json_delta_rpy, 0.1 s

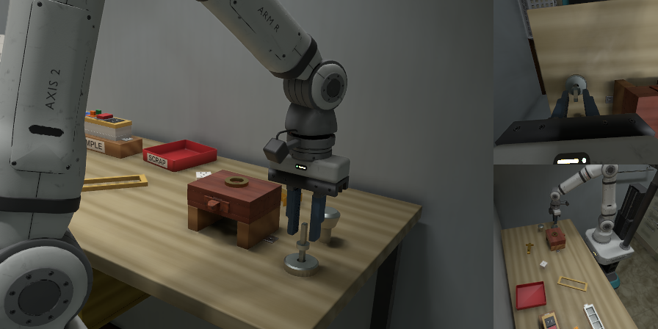R 415 -160 68, 0 0 -100, 1 100 0, 26. Camera -210 -453 393, 80 51 -31, 55 -83 4

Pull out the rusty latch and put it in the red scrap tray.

{"arm": {"position": {"x": -0.6, "y": 2.7, "z": 10.0}, "grip": 0.33}}
